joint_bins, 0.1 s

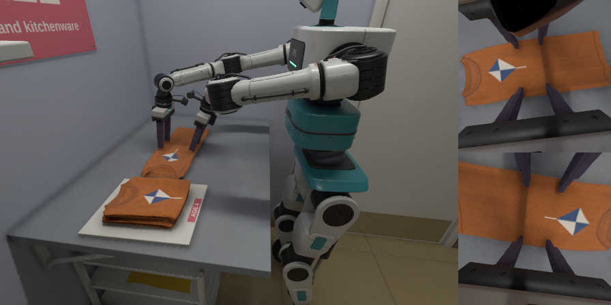R joints 76 11 -85 46 74 -77 -138, 636 -132 34, 12 -1 -99, 11 99 0, 60. L joints 77 -7 -99 73 -121 75 81, 497 -115 34, 36 -4 -93, -11 -99 0, 60. Torso joints 401. Base. Camera 311 784 503, 4 -87 -49, -100 -5 1

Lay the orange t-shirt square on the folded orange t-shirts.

128 128 128 127 128 128 128 120 128 128 128 127 128 127 127 119 128 128 128 128
